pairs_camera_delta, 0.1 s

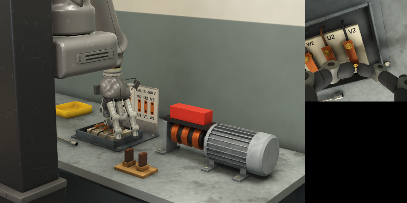R -130 87 1689, 0 97 24, 51 20 -84, 2, tips 0 -15 158, 30 96 175, 0 11 160, -30 96 176. Base. Camera 573, 1 -97 -26

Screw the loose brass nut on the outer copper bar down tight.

position x=+0 y=+0 z=+0 rotation rx=-0.6 ry=+18.0 rz=+4.4 grip=-2 thumb thumb_x=+0 thumb_y=+1 thumb_z=-1 index index_x=+0 index_y=+1 index_z=+0 middle middle_x=+0 middle_y=-2 middle_z=-1 ring ring_x=+0 ring_y=-1 ring_z=+0 | base forward=+0 left=+0 turn_left=+0.0
